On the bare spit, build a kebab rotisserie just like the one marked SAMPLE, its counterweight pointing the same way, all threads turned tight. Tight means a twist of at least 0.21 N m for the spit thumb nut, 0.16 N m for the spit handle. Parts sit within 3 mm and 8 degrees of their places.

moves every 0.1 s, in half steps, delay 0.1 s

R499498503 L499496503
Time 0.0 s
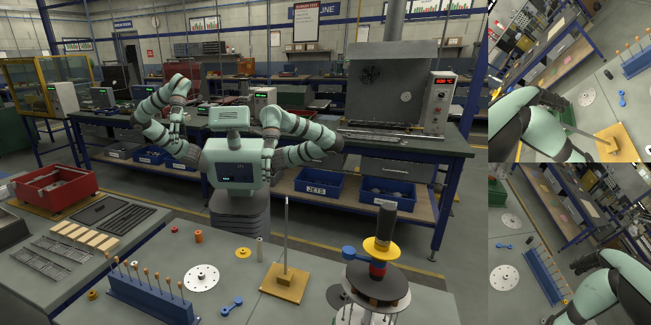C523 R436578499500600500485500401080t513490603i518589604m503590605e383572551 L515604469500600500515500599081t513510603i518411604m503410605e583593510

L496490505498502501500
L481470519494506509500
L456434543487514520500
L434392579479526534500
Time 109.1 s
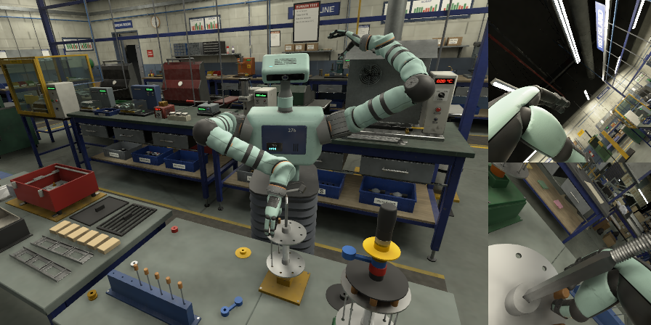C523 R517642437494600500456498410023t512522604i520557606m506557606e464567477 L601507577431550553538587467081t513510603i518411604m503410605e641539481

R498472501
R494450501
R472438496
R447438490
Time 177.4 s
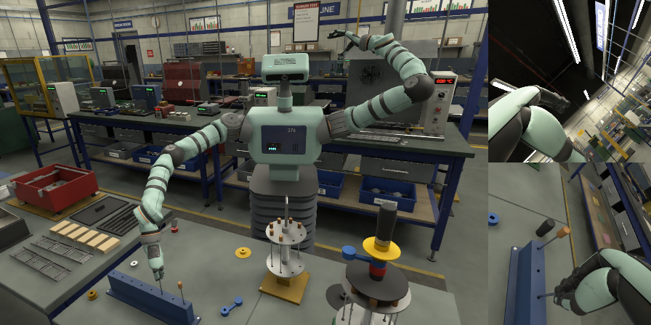C523 R426665414488599510532513406000t514530604i519538604m505536604e426598500 L600507578431550553538587467081t513510603i518411604m503410605e641539481

R501536502e515518493
R501536502
R500532504
R500526504
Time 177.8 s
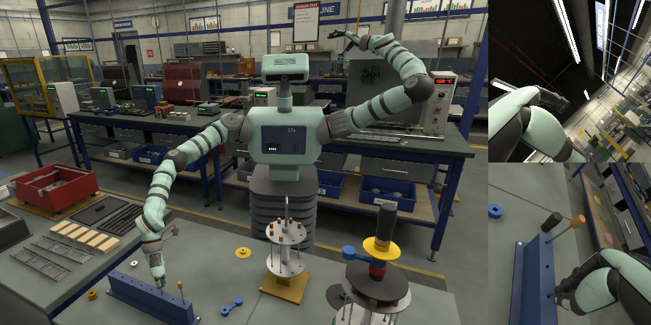C523 R426674414488599510532513406000t514530604i519538604m505536604e429602499 L600507577431550553538587467081t513510603i518411604m503410605e641539481

R501514502
R501508502
hold
hold
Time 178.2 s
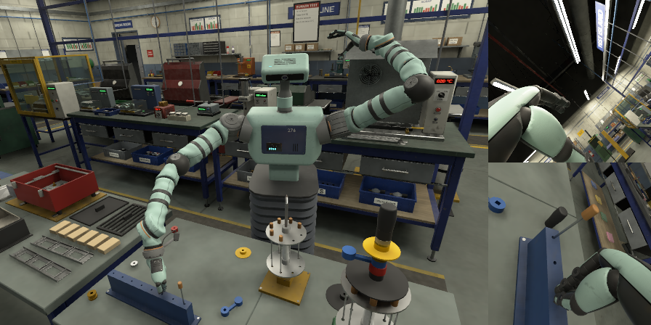C523 R426679414488599510532513406000t514530604i519538604m505536604e431605498 L600507577431550553538587467081t513510603i518411604m503410605e641539481

hold
Rt499502499i501501500m500502500
Rt499496500i502510502m501511502
Rt499489500i502519502m501519502
Rt499488500i500522501m501519501
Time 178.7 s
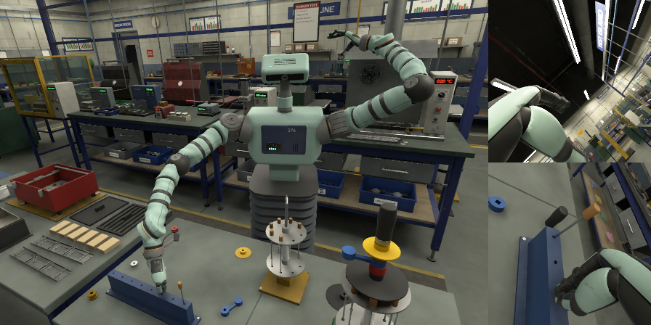C523 R426679414488599510532513406000t513529604i520539604m506539604e431605498 L600507577431550553538587467081t513510603i518411604m503410605e641539481

Rt500490500i500516500m499517500
Rt500495500i499509499m499510499
hold
Rm500501500
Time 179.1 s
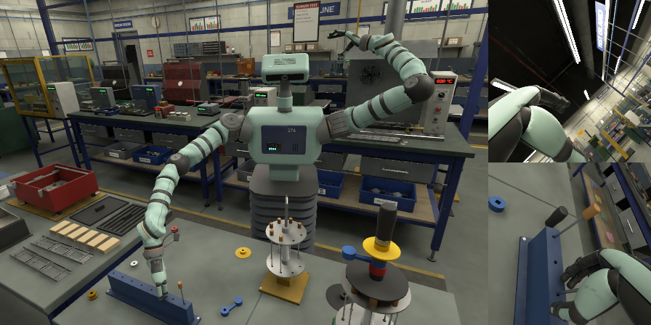C523 R426679414488599510532513406030t512517604i520560606m506561605e431605498 L600507577431550553538587467081t513510603i518411604m503410605e641539481

hold
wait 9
R501484502
R501470502
R501456502
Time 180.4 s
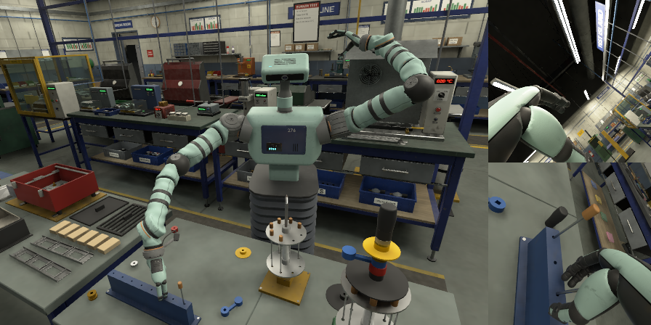C523 R426678414488599510532513406032t513517604i520561605m506562605e431605498 L600507577431550553538587467081t513510603i518411604m503410605e641539481

R499444503
R502442503
R501442502
R499442503
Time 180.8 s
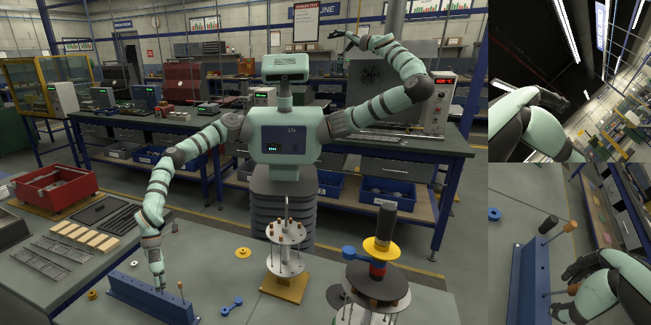C523 R426667414488599510532513406032t513517604i520561605m506562605e427598500 L600507577431550553538587467081t513510603i518411604m503410605e641539481

R499442503499500498500t500503500i500497500m500497500e487466506
R495442503492500491500t500502500i500499500m500499500e482470513
R489442505488500484500t500506499i500497499m500497499e480482524
R487452506488500484500t500503500i500497500m500497500
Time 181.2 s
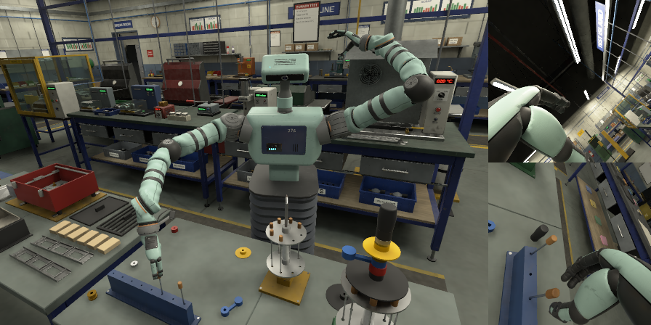C523 R425655414490599507532510406029t513518604i520560605m506560605e423591503 L600507577431550553538587467081t513510603i518411604m503410605e641540481

R490464506490500487500t500503500i500498500m500498500
R495478503493500493500t500500501
R499492503t500501500m500499500
Rt500505499i500498499m500497499
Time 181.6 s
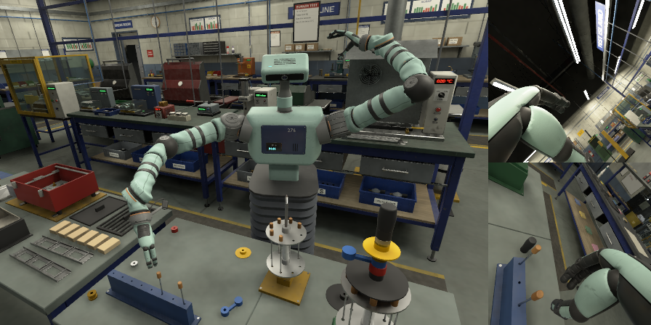C523 R423647415500600500532500405023t513522604i520557605m506558605e420590507 L600507578431550553538587467081t513510603i518411604m503410605e641539481

Rt500501500i500499500m500499500
Rt500499500
Ri500501501m500501501
hold
R500498504
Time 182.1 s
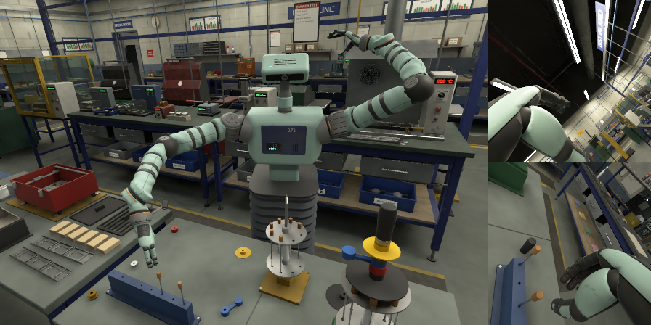C523 R423648415500600500532500405022t513522604i520557605m506557605e419590507 L600507577431550553538587467081t513510603i518411604m503410605e641539481

hold
hold
hold
R510520501
R516542499502500499500
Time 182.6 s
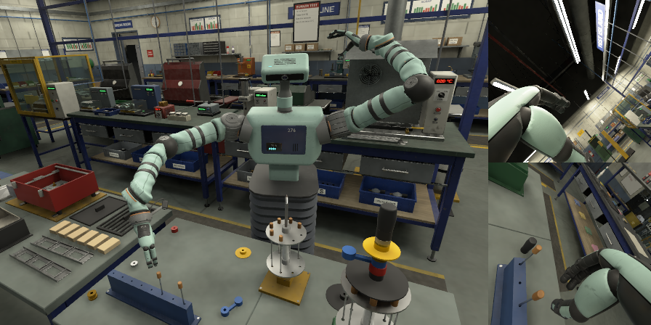C523 R423648415500600500532500405022t513522604i520557606m506557606e419590508 L600507577431550553538587467081t513510603i518411604m503410605e641539481

R514544500
R508538502t500502501i500496500m500496500
R506532501t500504501i500494500m500494500
R502526503t500505500i500494500m500494500
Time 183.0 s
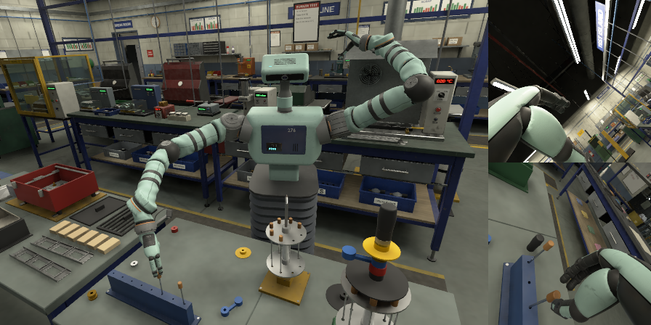C523 R426657415500600501532500405021t513522604i520556606m506556606e421595506 L600507577431550553538587467081t513510603i518411604m503410605e641539481

R502514503t500506500i500494500m500494500
R501502502t500506500i500494500m500494500
Rt500505500i500494500m500494500
Rt500500499i500493499m500499499
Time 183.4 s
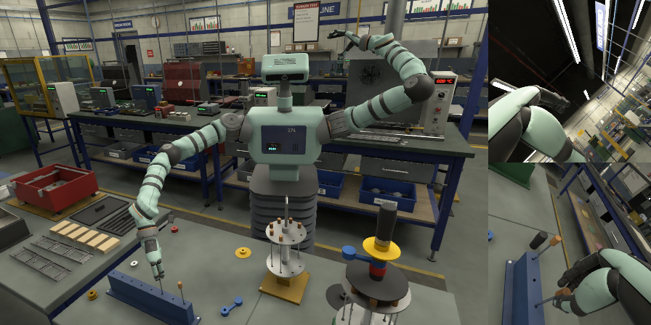C523 R426662415500600501532500405009t513528605i520549606m506549606e422598506 L600507578431550553538587467081t513510603i518411604m503410605e641539481

Rt500506498i500498499m499497498
Rt500507498m499496498
hold
hold
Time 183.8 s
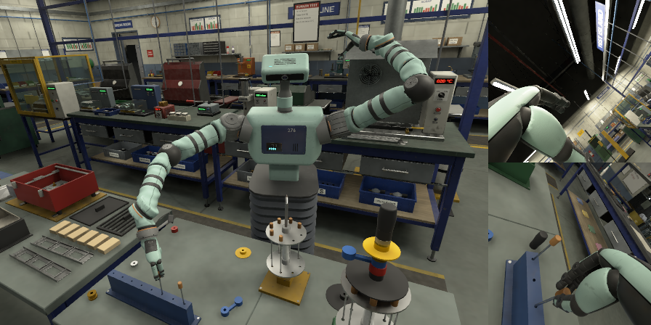C523 R426662415500600501532500405006t513528605i520545605m505548606e422598506 L600507577431550553538587467081t513510603i518411604m503410605e641539481

hold
R499474503
R501450502
R501426502
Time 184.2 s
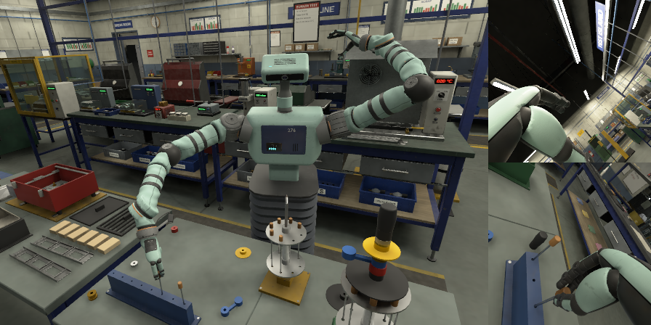C523 R426660415500600500532500405006t513529605i520546605m505549606e421597506 L600507577431550553538587467081t513510603i518411604m503410605e641539481

R501410502
R505404504e490448504
R512408504500498500500e493450504
R537420507500492500500e496458505
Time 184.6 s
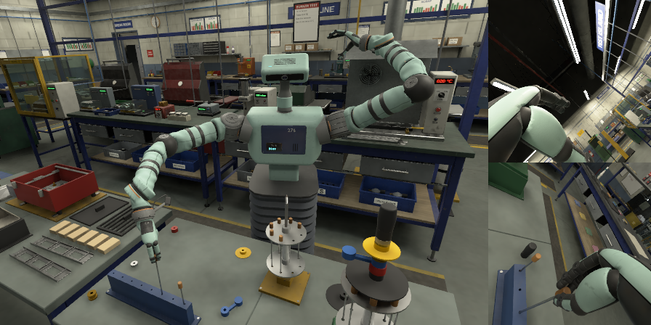C523 R427642415500600500532500405006t513529605i520546605m505549606e419587508 L600507578431550553538587467081t513510603i518411604m503410605e641539481

R564434512500486500500
R583444517502484499500
R594448519502482499500
R599450519499480498500
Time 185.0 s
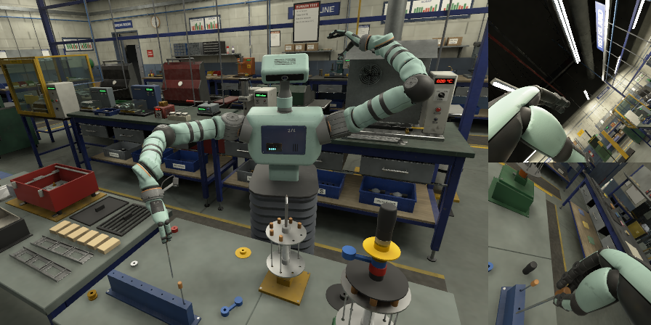C523 R439627417500600500540500408006t513529605i520546605m505549606e418578509 L600507577431550553538587467081t513510603i518411604m503410605e641539481

R599450519499478498500
R599450519502478499500
R599450519502480499500e518474480
R599450519502480499500e521472477
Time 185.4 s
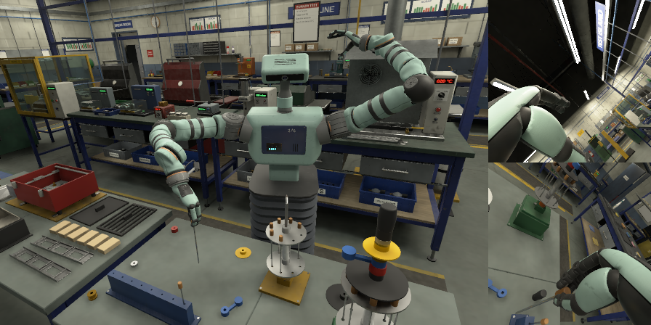C523 R460617421500600500554500416006t513529605i520546605m505549606e420573507 L600507578431550553538587467081t513510603i518411604m503410605e641539481

R597450520502480499500e524476471
R597450520499480498500e529478470
R597450520499480498500e532478468
R597450520500480500500e538472467
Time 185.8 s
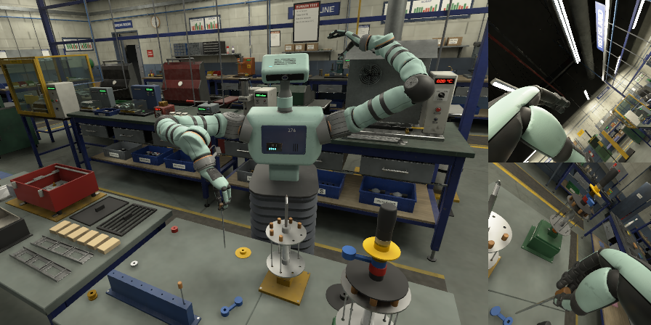C523 R482606425500600500566500425006t513529605i520546605m505549606e425567502 L600507577431550553538587467081t513510603i518411604m503410605e641539481

R597450520500480500500
R597452520502480499500
R596450518501480497500
R594450519499480498500
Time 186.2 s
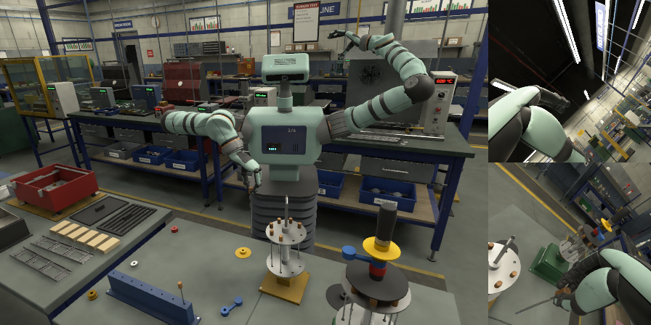C523 R504596429499600500577501436006t513529605i520546605m505549606e435561494 L600507577431550553538587467081t513510603i518411604m503410605e641539481

R593454520499480498500
R579476517499482498500
R561502514500482500500
R533528508500484500500
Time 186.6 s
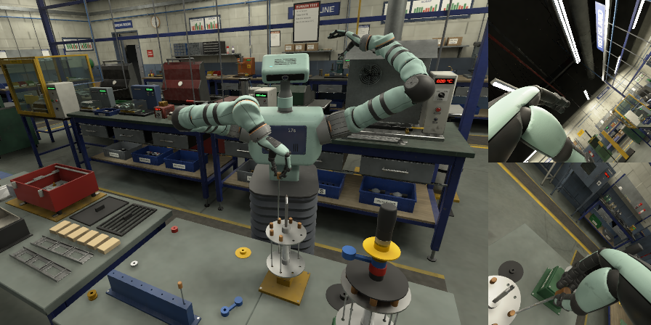C523 R524588432500600500585500448006t513529605i520546605m505549606e446557487 L601507577431550553538587467081t513510603i518411604m503410605e641539481

R508544505499488498500
R498530504
R495508503499498498500
R498498504
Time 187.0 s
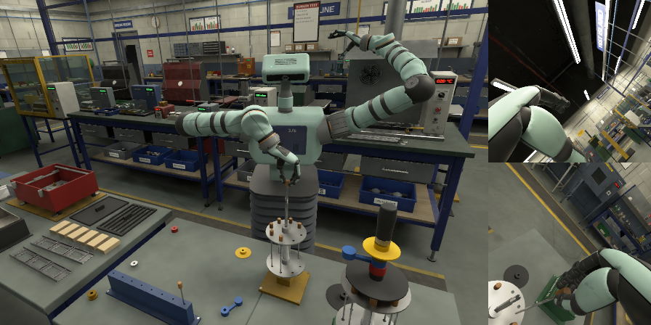C523 R528595433500600500590500456006t513529605i520546605m505549606e448562484 L601507577431550553538587467081t513510603i518411604m503410605e641539481

hold
R501498502
R507506496
R514514492499500498500
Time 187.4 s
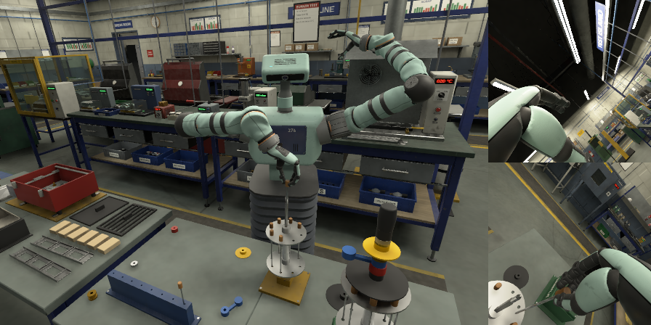C523 R528595433500600500590500456006t513529605i520546605m505549606e448562484 L601507578431550553538587467081t513510603i518411604m503410605e641539481

R519522488
R520526487496500498500
R514526492t499505499
R506524499
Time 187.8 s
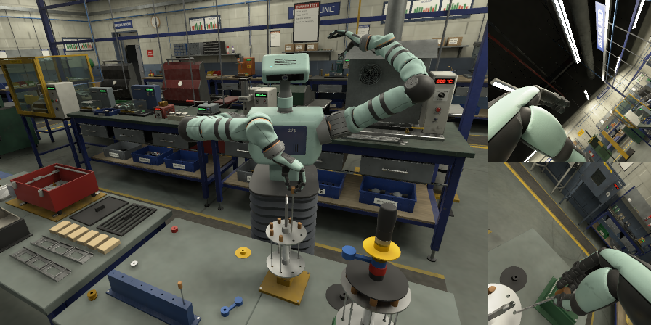C523 R532600430501600499590498456006t513529605i520546605m505549606e452566482 L601507577431550553538587467081t513510603i518411604m503410605e641539481

R501520502
R498518504
R498516504
R498512504
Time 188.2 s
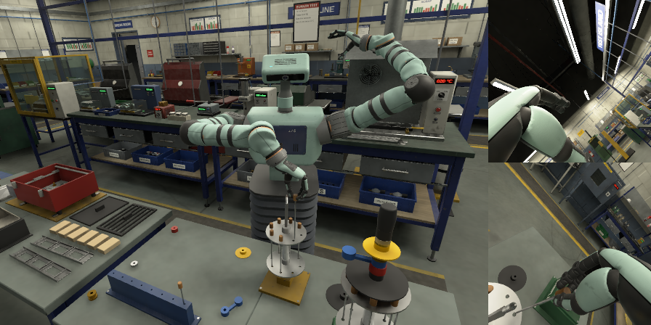C523 R533606429502600498590498456006t513529605i520546605m505549606e452569481 L601507577431550553538587467081t513510603i518411604m503410605e641539481

hold
hold
hold
hold
hold
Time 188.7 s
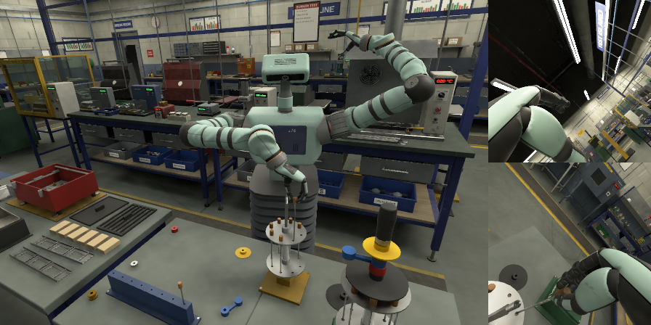C523 R533607429502600498590498456006t513529605i520546605m505549606e452570481 L601507577431550553538587467081t513510603i518411604m503410605e641539481

R497496502
hold
R497498502
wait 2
R498512504e498500501
R498532504
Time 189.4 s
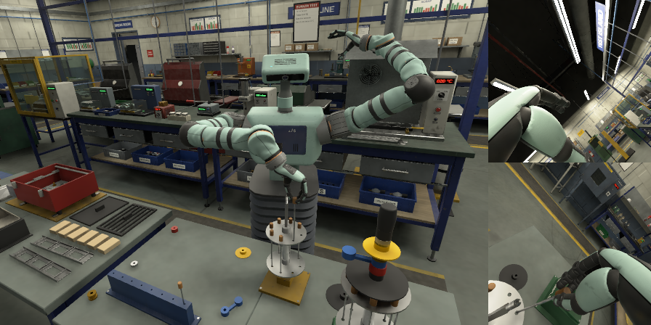C523 R533608429502600498590498456006t513529605i520546605m505549606e452570481 L601507577431550553538587467081t513510603i518411604m503410605e641539481

R498550504
R498562501
R498566501
R498568504
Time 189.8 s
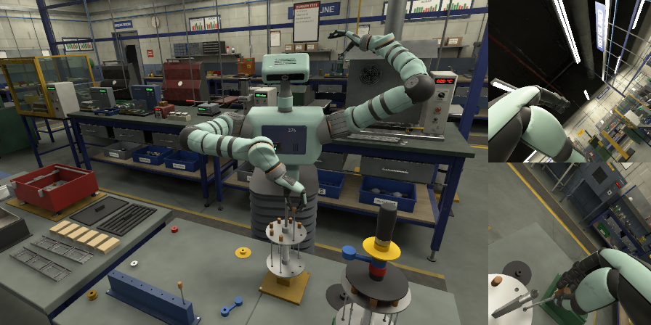C523 R533618429502600498590498456006t513529605i520546605m505549606e451575481 L601507577431550553538587467081t513510603i518411604m503410605e641539481

R498566504
R499562503
R499552503
R498538504
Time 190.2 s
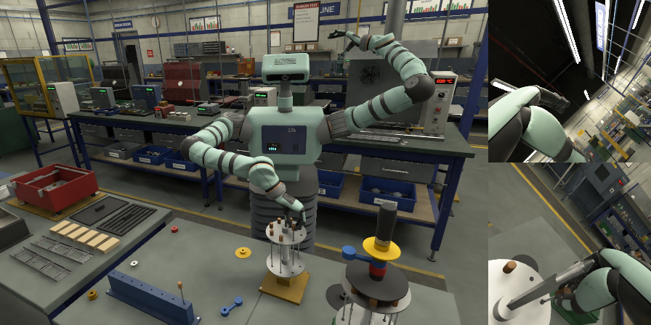C523 R533634429502600498590498456006t513529605i520546605m505549606e451584480 L601507577431550553538587467081t513510603i518411604m503410605e641539481

R497524502
R499514503
R499504503
hold
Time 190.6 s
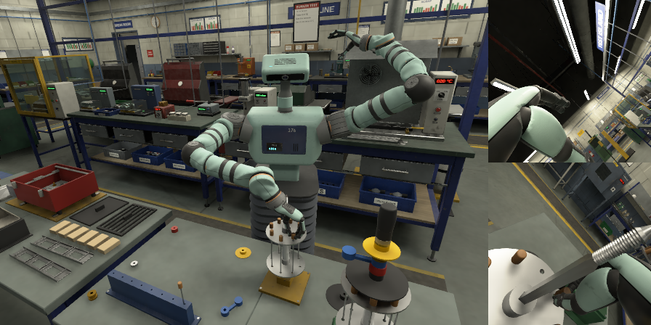C523 R533640429502600498590498456006t513529605i520546605m505549606e451588481 L601507577431550553538587467081t513510603i518411604m503410605e641539481

hold
R498478504
R498458504
R499438503
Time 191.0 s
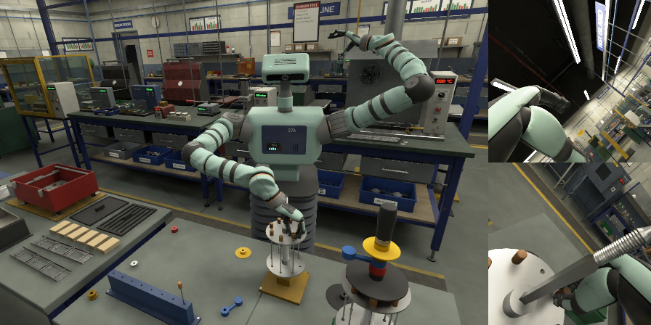C523 R533639429502600498590498456006t513529605i520546605m505549606e451588481 L601507577431550553538587467081t513510603i518411604m503410605e641539481

R498426501
R498420501
R499418503
R498418504
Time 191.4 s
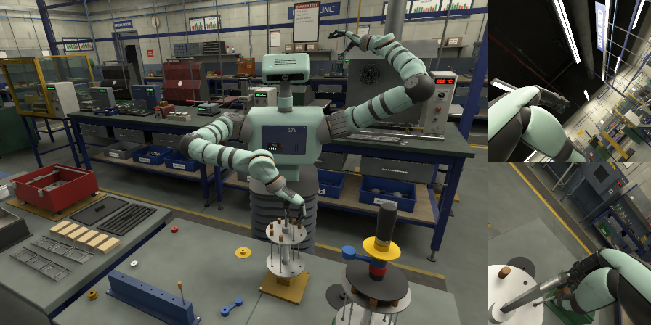C523 R533624429502600498590498456006t513529605i520546605m505549606e451579481 L601507577431550553538587467081t513510603i518411604m503410605e641539481

R498420504
R497422502e505456504
R493424504e503458505
R486438511e491464512
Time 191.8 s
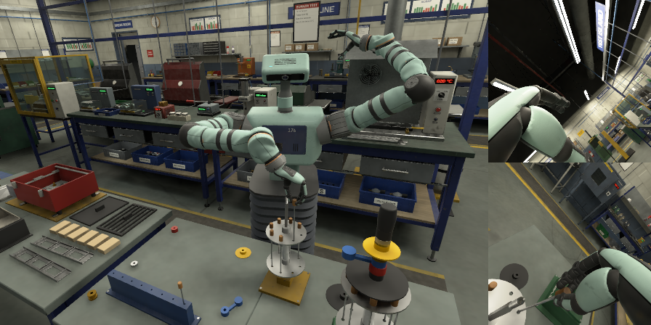C523 R533607429502600498590498456006t513529605i520546605m505549606e451569481 L601507577431550553538587467081t513510603i518411604m503410605e641539481

R476452517
R474464519
R479478515
R488486507
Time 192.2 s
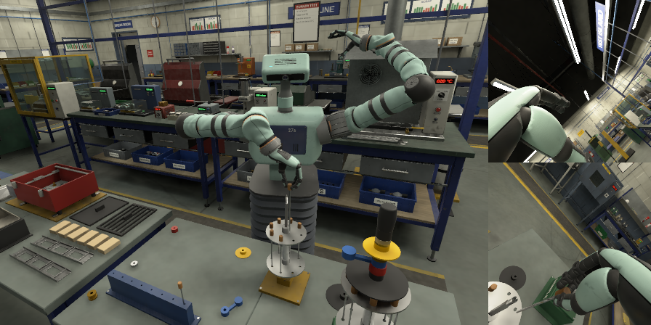C523 R529597432502600498590498456006t513529605i520546605m505549606e448563484 L601507577431550553538587467081t513510603i518411604m503410605e641539481

hold
R499496503
hold
R499498503
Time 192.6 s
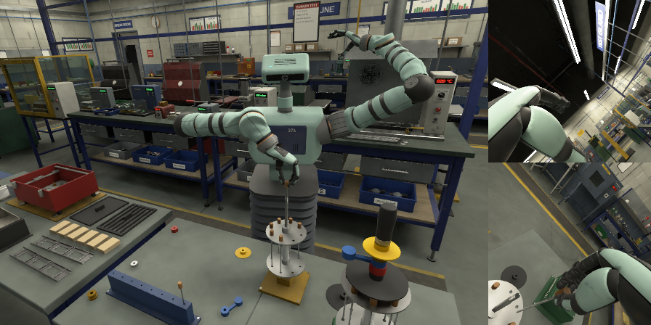C523 R528595433502600498590498456006t513529605i520546605m505549606e447562485 L600507577431550553538587467081t513510603i518411604m503410605e641539481

R506506499
R515514493
R521522489503500501500
R522526486
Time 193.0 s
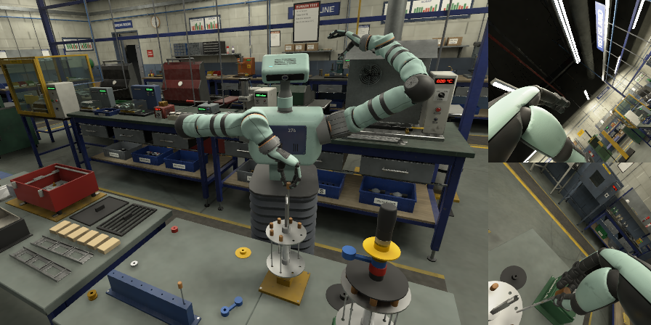C523 R529597432502600498590498456006t513529605i520546605m505549606e449563484 L600507578431550553538587467081t513510603i518411604m503410605e641539481

R516526492
R508524497
R501522502
R498518504
